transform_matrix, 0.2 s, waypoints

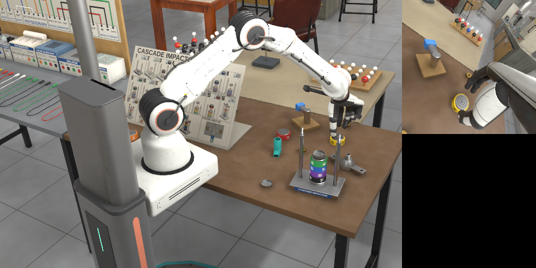R 755 -209 66, -1 1 -100, 98 18 -1, 62, tips 21 25 176, 34 108 178, 9 108 178, -14 57 94, -31 56 84. Base. Camera -750 -1041 1083, 58 63 -52, 70 -71 -7
matrix: -0.177 0.984 -0.014 0.755 0.984 0.177 0.012 -0.209 0.014 -0.011 -1.000 0.066; gripper: 0.062; thumb: 0.021 0.025 0.176; index: 0.034 0.108 0.178; middle: 0.009 0.108 0.178; ring: -0.014 0.057 0.094; little: -0.031 0.056 0.084
base: 0.000 0.000 0.000

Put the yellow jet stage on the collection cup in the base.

matrix: -0.174 0.985 0.000 0.756 0.985 0.174 0.004 -0.209 0.004 0.001 -1.000 0.065; thumb: 0.021 0.024 0.176; little: -0.030 0.056 0.084
